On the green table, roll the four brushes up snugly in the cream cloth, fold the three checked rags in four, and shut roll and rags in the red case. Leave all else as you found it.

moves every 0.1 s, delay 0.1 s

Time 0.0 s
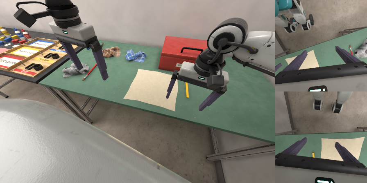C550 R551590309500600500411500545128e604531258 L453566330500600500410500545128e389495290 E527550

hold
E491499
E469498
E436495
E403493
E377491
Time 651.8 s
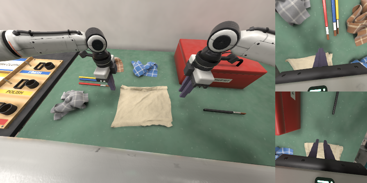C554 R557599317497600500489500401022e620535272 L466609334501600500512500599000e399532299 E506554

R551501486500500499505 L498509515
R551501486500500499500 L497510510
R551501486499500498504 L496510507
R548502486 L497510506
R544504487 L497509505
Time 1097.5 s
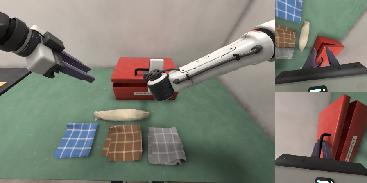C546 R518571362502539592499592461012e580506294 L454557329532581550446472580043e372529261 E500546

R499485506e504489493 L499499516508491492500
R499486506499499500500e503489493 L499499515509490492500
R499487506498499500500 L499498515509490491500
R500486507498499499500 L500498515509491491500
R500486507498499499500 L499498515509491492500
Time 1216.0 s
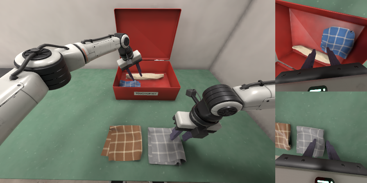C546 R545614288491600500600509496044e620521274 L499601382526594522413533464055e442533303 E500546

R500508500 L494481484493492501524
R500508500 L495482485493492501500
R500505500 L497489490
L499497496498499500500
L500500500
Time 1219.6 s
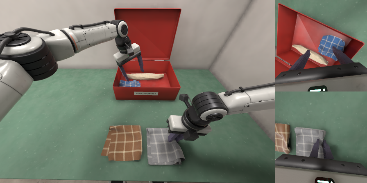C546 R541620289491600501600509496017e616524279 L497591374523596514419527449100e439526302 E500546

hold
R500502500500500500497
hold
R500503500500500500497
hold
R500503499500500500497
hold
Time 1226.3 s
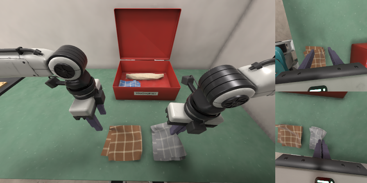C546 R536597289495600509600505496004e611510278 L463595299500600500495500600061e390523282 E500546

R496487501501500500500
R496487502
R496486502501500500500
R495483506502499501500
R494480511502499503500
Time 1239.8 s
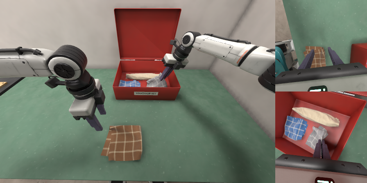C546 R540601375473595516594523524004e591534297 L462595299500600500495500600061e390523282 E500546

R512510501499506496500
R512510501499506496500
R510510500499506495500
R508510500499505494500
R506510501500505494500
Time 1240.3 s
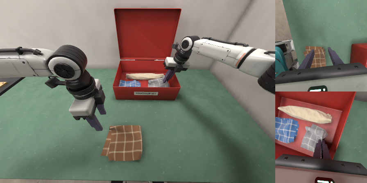C546 R546606376482597517598516512004e591535297 L462595299500600500495500600061e390523282 E500546

R507510501500505495500
R507510500500505495500
R506510500499505495500
R505510500499504495500
R503510500500503495500
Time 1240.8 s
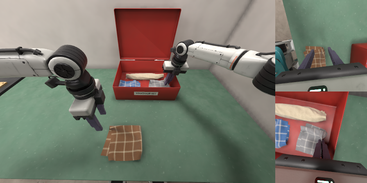C546 R550612376493598518600506503004e589535298 L462595299500600500495500600061e390523282 E500546

R502511500500503495500
R502510500500503495500
R502506500
R501503500
hold
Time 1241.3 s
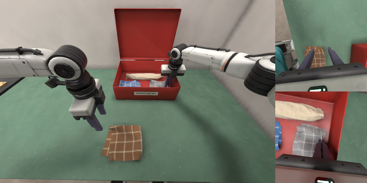C546 R551616376502598517600498497004e585537300 L463595299500600500495500600061e390523282 E500546

hold
R500502500500500500513
hold
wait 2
R500500501
hold
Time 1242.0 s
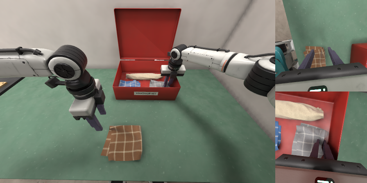C546 R551617376502598517600498497017e585537299 L462595299500600500495500600061e390523282 E500546

hold
hold
R500493499
R499486498
R499483498
R499484497499499501500
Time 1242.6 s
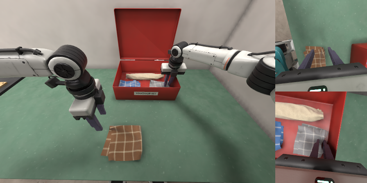C546 R551613376502598518600498497017e586535299 L462595299500600500495500600061e390523282 E500546

R499484497e502490499
R498483497500500500509e502487498
R495479495500500502500
R491475494500499504516
R489472494500499505500
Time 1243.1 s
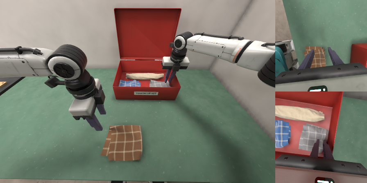C546 R549602374499598517600501498017e588530298 L463595299500600500495500600061e390522282 E500546

R489472493500499505513
R489472493500499505500
R488474493499499506515
R484481494499500506500
R479489494499501505515e497493500
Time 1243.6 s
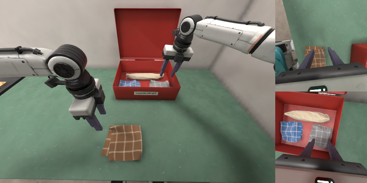C546 R543587370489598517599511500055e591524296 L462595299500600500495500600061e390522282 E500546

R477492493499502504500
R477491493499502504515
R477492493499502505500
R477492494499502505515
R477492494499502505500
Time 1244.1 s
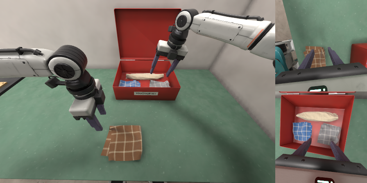C546 R530583366481597516598520496096e589522296 L462595299500600500495500600061e390523282 E500546

R479492494499502504500
R487495496
R496498499500501501500
R500500500
hold
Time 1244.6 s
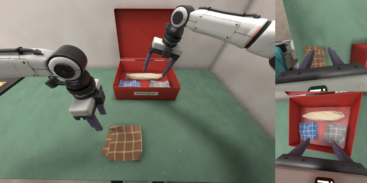C546 R523580364477596516597524493100e587522297 L463595299500600500495500600061e390523282 E500546

R498502501500499501483
R488508504501498502500
R476514508501498503465e485507506
R470517510501497504500e480509508
R470517511502497504460e481512507
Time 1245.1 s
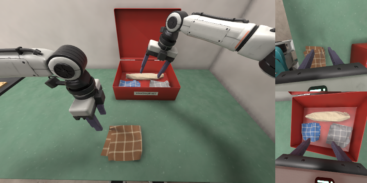C546 R516584366473595516596528496083e584524299 L462595299500600500495500600061e390522282 E500546

R471516511502497505476e482514506
R472516510502497505477e481513506
R471517510502497505500
R471517510503497504483
R471517510503497504500
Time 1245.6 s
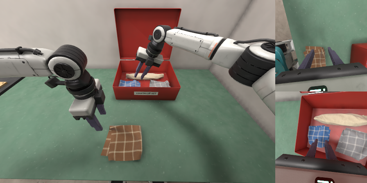C546 R500593372464592517593536503021e573531302 L462595299500600500495500600061e390522282 E500546

R472517510502498504500
R479520508501499503500
R486524505
R489525504
R489524503
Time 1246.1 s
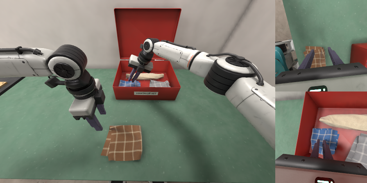C546 R488605376459590517591540506014e560539303 L462595299500600500495500600061e390522282 E500546

R493519502
R498514501
R500512501
R501511500
R500507500
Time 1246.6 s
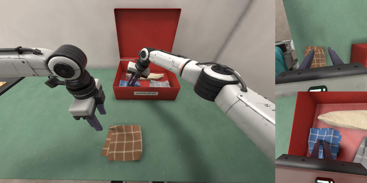C546 R486614377459590517591540506014e555545303 L462595299500600500495500600061e390522282 E500546

hold
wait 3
R500501500
R500502500
hold
R501502500
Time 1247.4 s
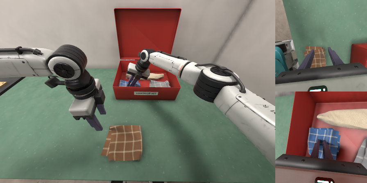C546 R486615377459590518591540506014e555546303 L462595299500600500495500600061e390523282 E500546

R503502500
R506502500
R507502500
R506502500
R506502499
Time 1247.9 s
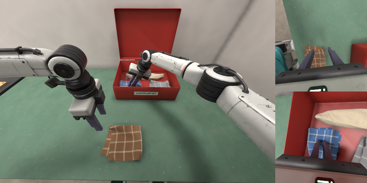C546 R488616377459590518591540506014e557547303 L462595299500600500495500600061e390523282 E500546

R506502499
R507503500
R507503500
R507503500
R507503499
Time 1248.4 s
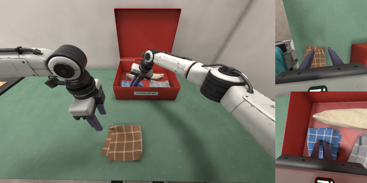C546 R491616377459589518591540506014e560547303 L463595299500600500495500600061e390523282 E500546

R507503499
R507503500
R507504500
R507504499
R507504499
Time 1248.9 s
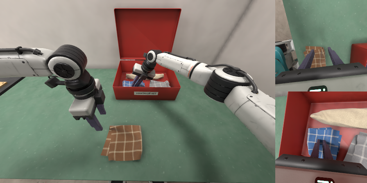C546 R494616376459589518591541506014e563547303 L463595299500600500495500600061e390523282 E500546

R506504500
hold
hold
hold
R503494500 L499495507500495500500
R504484500500500499503 L497491514500489500500
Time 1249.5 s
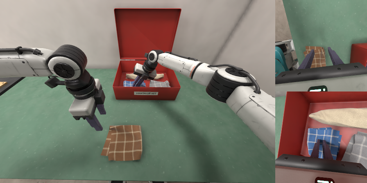C546 R495616376459589518591541506014e565547303 L463595299500600500495500600061e390523282 E500546

R503478500 L497489516500487499500
R504476498500500499506 L497488515500488499500
R513475494500501497500 L497488515500488500500
R523474490499501496505e525479497 L497489516500487501500
R528474487499501496500 L500491518500486500500
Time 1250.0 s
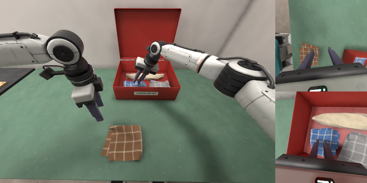C546 R499605375462590518592538506020e570541303 L461589307501600500473501596061e390521282 E500546

R527474486499501496504 L504492521500485500500
R526474486499500495500 L505492522500485500500
R527474486498500495503 L505492523500485500500e511493507
R527474486498501496500 L505493523500485499500e511493507
R527475486499501496503 L505493523500485499500
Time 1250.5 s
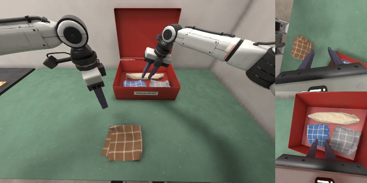C546 R514590368470594518595530504030e584530299 L462584318501600499447501585061e395518285 E500546

R525483480498500496500 L504493522500485500500
R522492473497500496503 L505493522500485500500
R521496470497500496500 L505493522500485500500
R521496469496500496503 L505493522500485499500
R521496469496501496500e521493486 L505492523500485499500
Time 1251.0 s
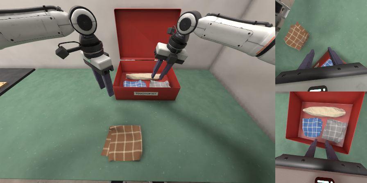C546 R527583356477596516597523502036e597525293 L465581331502600498425503566061e401517289 E500546

R521496469496501496503e520491485 L505493523500485500500
R521496469496500496500 L507499523500486500500
R521496469496500496503 L509505524500487499500
R521495470497500497500 L510507525500487499500e519501508
R520496470497500497500 L510507525501486499500
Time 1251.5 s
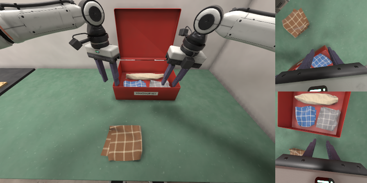C546 R539580339484598510599516500045e608522285 L468579344504600498410505543061e411517294 E500546

R515503471496500497500 L511506524501486499500
R508509472 L510507524500487499500
R506512472497500498500 L510507525500487499500
R506511472497500498503 L511507525501486499500
R506511473e510502489 L511507525501486500500
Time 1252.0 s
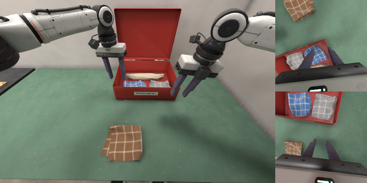C546 R546582323488599506599512499045e617523278 L474583357506600498402506519061e423519299 E500546

R505512473498500499504e509501489 L510508524501487500500
R505511473497500499500 L508514516501490499500
R505511472497500499500 L505521509501493499500
R505511472498500499500 L504524507501494499500
R505511475498500499500 L505525506501494499500
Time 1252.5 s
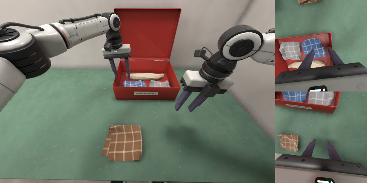C546 R549588307490600502600510498049e622525272 L479590367508600500400508497061e436525302 E500546

R503507485498500499500 L505525506500494499500
R501502495 L504523505500494500500
L503514503
L501504501501499500500
hold
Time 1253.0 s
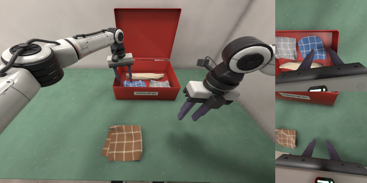C546 R551591300492600500600508498049e624526269 L481601370508600501401508487061e440532303 E500546

hold
L500509503500499500492
L500519504500497500486e508508501
L501523504499497500500e512511500
L500520505500497500500e511512501
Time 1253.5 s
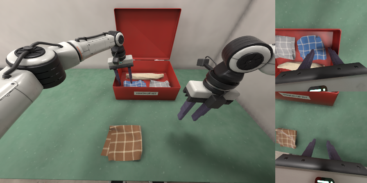C546 R551591301492600500600508498049e624526269 L481605371509600501402509485057e441533303 E500546

L500516503e506509500
L500512501
L500509501
L500509500
L500508500
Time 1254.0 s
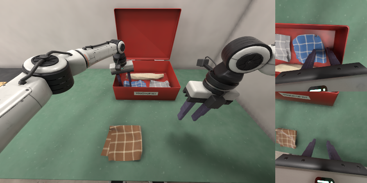C546 R551591300492600500600508498049e624526269 L481613372509600501402509482047e444539303 E500546

L500508500
hold
hold
hold
hold
L500501500
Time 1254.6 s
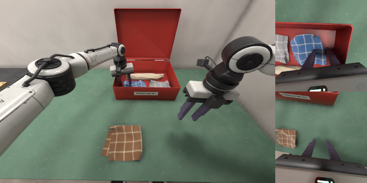C546 R551591301492600500600508498049e624526269 L481617372509600502402509482047e444540303 E500546

L500503500
L501504500
L501504500
L500504500
L500504500
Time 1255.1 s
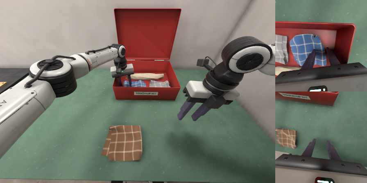C546 R551591301492600500600508498049e624526269 L481618372509600502402509482047e445541303 E500546

L500504500500500500496
L501504501
L502504501500500500494
L503503500500500499496
L504503500500500499495
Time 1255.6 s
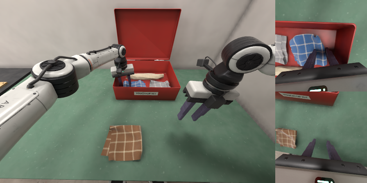C546 R551591301492600500600508498049e624527269 L481619372508600502402508482040e446542303 E500546

L504503500
L504504500500500500494
hold
L502504500499500500497
L503504500
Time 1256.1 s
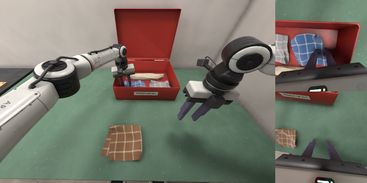C546 R551591301492600500600508498049e624527269 L483619373508600502402509482029e447542303 E500546

L502504500500500500496
L502504499
L501505499500500500496
L502504499
L502504499499500501496
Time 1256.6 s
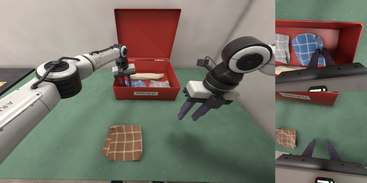C546 R551591301492600500600508498049e624527269 L484618373509600502402509482022e449542303 E500546

hold
L502504499499500500495
L502504500
L503504500500500500496
L503504499
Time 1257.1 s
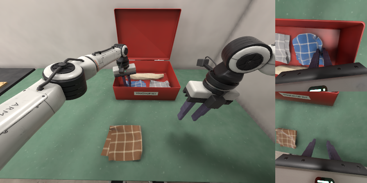C546 R551591301492600500600508498049e624526269 L485618373509600502402509482014e453543302 E500546

L501504499500500500495
hold
hold
hold
L501504499499501500496
hold
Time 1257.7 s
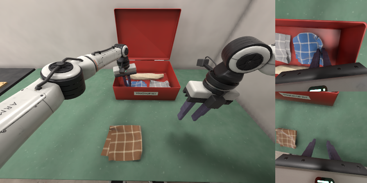C546 R551591301492600500600508498049e624526269 L485618373509600502402509482012e451542302 E500546

hold
hold
hold
L500501500
L500502499
L501503498499499501504
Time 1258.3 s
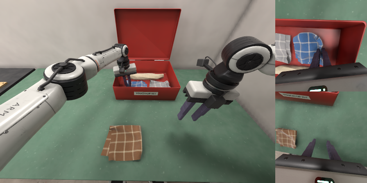C546 R551591301492600500600508498049e624526269 L485618373509600502402509482011e454543302 E500546

L500501498
L501496499
L501492499
L501489499500500500504
L501488500
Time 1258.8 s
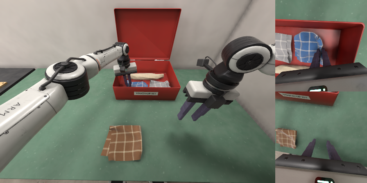C546 R551591300492600500600508498049e624526269 L486616372508600501402508482010e454542302 E500546

L503486500501500498500
L505486499501501497500
L504485499501501496500
L506485499501501496500
L506485499501501496500
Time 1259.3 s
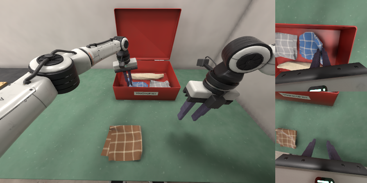C546 R551591301492600500600508498049e624526269 L487609372512599503402512482009e447537303 E500546

L506486499501500496500
L505486499501500495500
L505485499501501495500
L507484499501501495500
L509484499501501494500
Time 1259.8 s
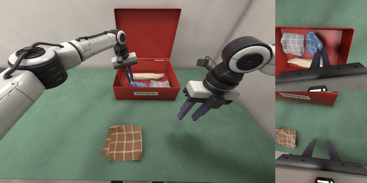C546 R551591301492600500600508498049e624526269 L491601372520598505403520484009e440533303 E500546

L510483498501501493500e489491499
L510483498502501493500
L510483498502501493500
L510483499501500493500
L510484498501501493500
